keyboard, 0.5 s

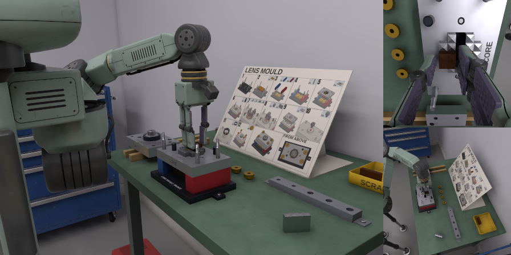R 2 226 781, -1 100 0, -84 0 -54, 31. Base. Camera 1188, -1 24 97, 100 4 0

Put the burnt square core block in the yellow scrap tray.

> x31
